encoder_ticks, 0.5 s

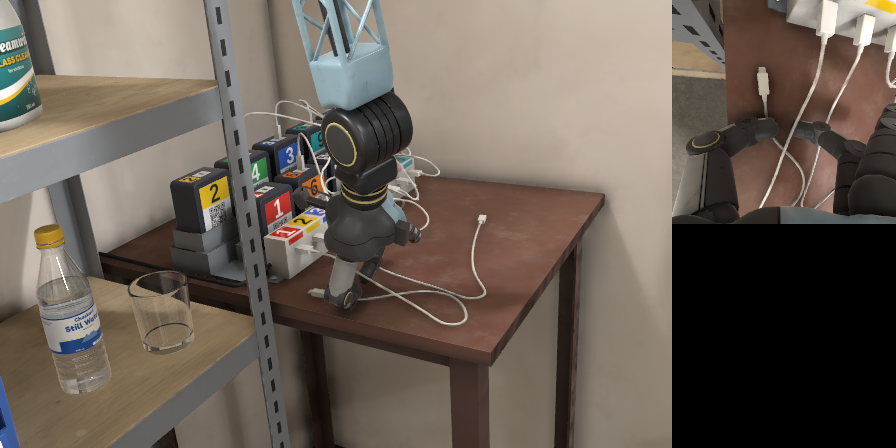R joints -15 75 -6 113 40 -23 69, 594 -5 12, 24 -29 -93, -11 -96 27, 14, tips 0 -19 157, 30 125 157, 0 18 160, -30 125 157. Torso joints 820. Base. Camera 191 822 484, 43 -82 -37, -90 -43 -9
1875,2901,1982,3334,2503,1789,2837,14,0,-19,157,30,125,157,0,18,160,-30,125,157,820,0,0,2048

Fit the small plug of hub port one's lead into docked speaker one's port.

1912,2870,1993,3366,2463,1773,2836,22,0,-25,159,30,125,157,0,18,160,-30,124,157,820,0,0,2048
